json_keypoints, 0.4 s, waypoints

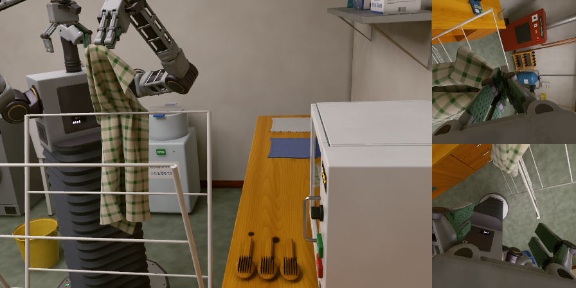R 356 -104 1478, 0 0 -100, 0 -100 0, 112. L 632 -86 1511, 59 -60 -54, 39 -37 84, 3. Camera 1759 -527 1597, -77 54 -33, 59 80 -6
{"right": {"points": [356.3, -104.0, 1598.0, 356.1, -38.2, 1478.0, 356.2, -170.1, 1478.1]}, "left": {"points": [561.5, -13.7, 1575.9, 636.6, -90.3, 1521.0, 627.8, -81.9, 1501.9]}}

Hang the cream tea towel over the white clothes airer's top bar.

{"right": {"points": [355.8, -105.2, 1598.0, 355.6, -39.2, 1478.1, 355.7, -171.1, 1478.0]}, "left": {"points": [637.8, -92.4, 1569.6, 713.0, -167.5, 1512.6, 703.1, -158.1, 1492.4]}}
